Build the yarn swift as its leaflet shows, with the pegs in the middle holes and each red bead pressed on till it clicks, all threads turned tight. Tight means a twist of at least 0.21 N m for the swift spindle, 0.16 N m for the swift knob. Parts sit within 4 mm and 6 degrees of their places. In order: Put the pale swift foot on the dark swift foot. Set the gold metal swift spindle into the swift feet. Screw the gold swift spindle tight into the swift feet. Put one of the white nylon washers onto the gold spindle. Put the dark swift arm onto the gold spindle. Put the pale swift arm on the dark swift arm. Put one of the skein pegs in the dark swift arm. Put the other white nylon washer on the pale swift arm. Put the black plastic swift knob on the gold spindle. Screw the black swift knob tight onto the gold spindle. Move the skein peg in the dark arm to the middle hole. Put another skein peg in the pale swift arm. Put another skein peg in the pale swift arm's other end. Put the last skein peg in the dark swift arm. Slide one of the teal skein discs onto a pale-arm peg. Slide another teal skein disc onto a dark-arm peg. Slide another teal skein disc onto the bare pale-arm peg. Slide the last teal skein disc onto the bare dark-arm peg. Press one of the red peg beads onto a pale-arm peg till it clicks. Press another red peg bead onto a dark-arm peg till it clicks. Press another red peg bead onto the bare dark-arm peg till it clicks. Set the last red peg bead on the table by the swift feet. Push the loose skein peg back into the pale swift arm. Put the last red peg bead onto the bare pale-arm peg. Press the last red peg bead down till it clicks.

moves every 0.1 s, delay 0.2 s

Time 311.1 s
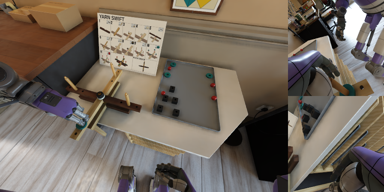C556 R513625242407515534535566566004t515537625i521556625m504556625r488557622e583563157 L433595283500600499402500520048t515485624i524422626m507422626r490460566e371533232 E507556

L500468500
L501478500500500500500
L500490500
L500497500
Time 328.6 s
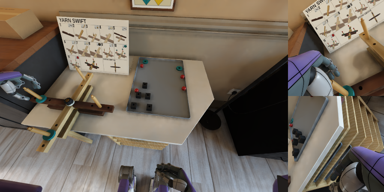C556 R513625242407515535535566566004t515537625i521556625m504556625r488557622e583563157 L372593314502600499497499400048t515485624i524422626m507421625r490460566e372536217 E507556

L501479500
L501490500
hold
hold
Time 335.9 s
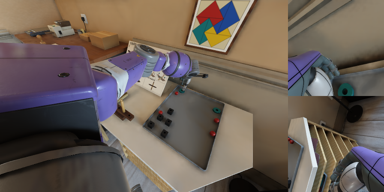C544 R517630223477515596574566508004t515537625i521556625m504556625r488557622e485568117 L569620392500600500478500402052t515487624i524420626m507419625r490460566e498548339 E563544

L500514500t500498500r500499500
L500506500501500499500m500501500
Lt500501500r500500501
hold
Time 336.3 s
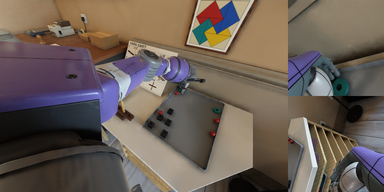C544 R517630223477515596574566508004t515537625i521556625m504556625r488557622e485568117 L569628392500600500478500402047t515483624i524422626m506421625r490460565e500552337 E563544

Lt500498500i500504500m500502500
Lt500492500i500509500m500508500
Lt500488500i500513500m500512500
Lt500488500i500509500m500512500
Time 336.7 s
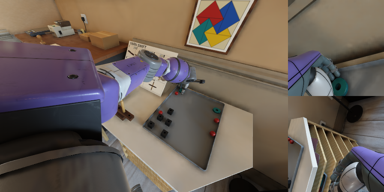C544 R517630223477515596574566508004t515537625i521556625m504556625r488557622e485568117 L569629393500600500478500402045t515484624i524424626m506423625r490460566e500552338 E563544

Lt500499500i499502499m500499500
Lt500496499i499503499m500499499r500500498
Lr500500497
Li500503499
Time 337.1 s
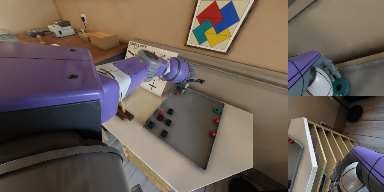C544 R517630223477515596574566508004t515537625i521556625m504556625r488557622e485568117 L569628393501600500478500402035t515480625i524430626m506430626r490460566e500552338 E563544

Lr500500497
hold
hold
L500499500
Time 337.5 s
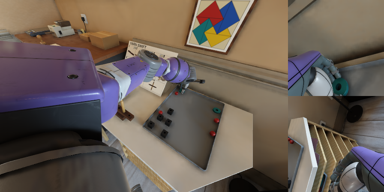C544 R517630223477515596574566508004t515537625i521556625m504556625r488557622e485568117 L569628392500600500478500402035t515480625i524430625m506429625r490460563e500552338 E563544

L500497500
L501493501
L501489500
L500483500
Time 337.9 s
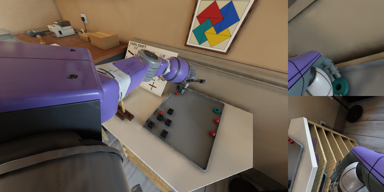C544 R517630223477515596574566508004t515537625i521556625m504556625r488557622e485568117 L569628392500600500478500402035t515480625i524430625m506429625r490460562e500552338 E563544

L500480500
L500482500
L500488500
L499494501
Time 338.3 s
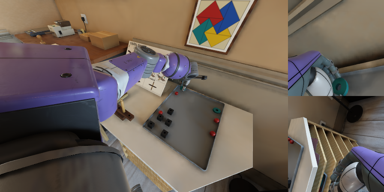C544 R517630223477515596574566508004t515537625i521556625m504556625r488557622e485568117 L569621392501600501478501402035t515480625i524430625m506429625r490460562e498549339 E563544

L500498500
hold
hold
hold
L500494500t502496499i499503500r500499499
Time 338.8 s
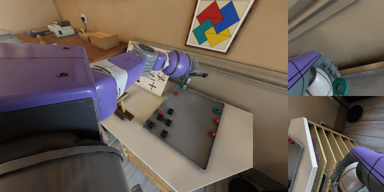C544 R517630223477515596574566508004t515537625i521556625m504556625r488557622e485568117 L569619393500600500478501402035t515480625i524430625m506429625r490460562e497547340 E563544

L499486499
L495476494500499500500e491484507
L489472488500497500500
L480471479500495500500
L472474472499493500500
